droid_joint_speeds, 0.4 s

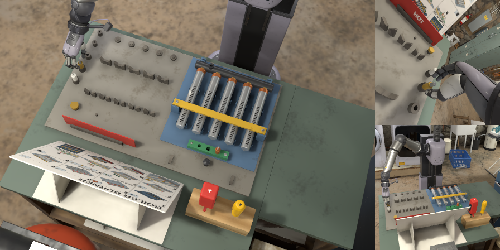R joints 141 38 -34 90 -111 21 78, 458 -495 69, 0 0 -100, 98 -17 0, 30, tips 12 18 105, 20 60 105, 5 61 105, -9 34 55. Torso joints 818. Base. Camera 1070 61 1344, -37 -11 -92, -33 94 3

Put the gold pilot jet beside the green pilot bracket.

[-0.05, 0.07, 0.07, -0.02, 0.05, -0.05, -0.09, 0.63, 0.000, 0.000, 0.000, 0.000, 0.000, 0.000, 0.000, 0.000, 0.000, 0.000, 0.000, 0.000, 0.000, 0.000, 0.000, 0.000]
